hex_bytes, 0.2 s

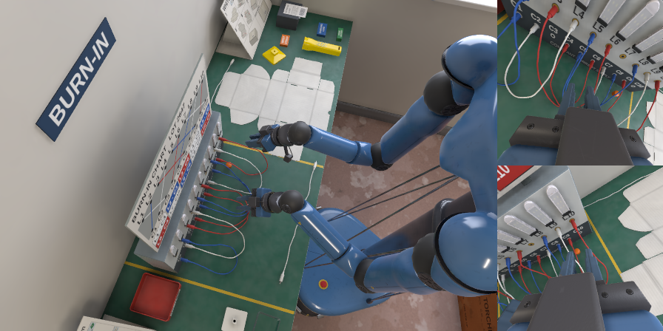R 35 1090 616, -67 70 26, 50 17 85, 22. L -2 1138 388, -70 68 20, 3 -26 97, 22. Base. Camera 2066, 2 90 43, 100 -2 0

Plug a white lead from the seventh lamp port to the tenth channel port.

71492D6C869383F918C5679C6566F897B866708C56800800800
